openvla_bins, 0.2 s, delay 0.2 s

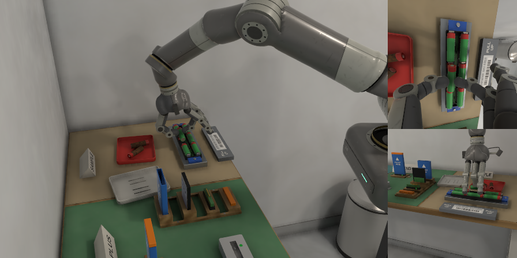R -44 13 1317, 19 78 60, 95 -30 9, 9, tips 0 -19 158, 30 94 177, 0 14 161, -30 95 176. Camera 715, -1 -87 -49

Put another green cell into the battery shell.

128 131 129 127 128 128 0 128 128 128 128 128 128 128 128 128 128 128 128
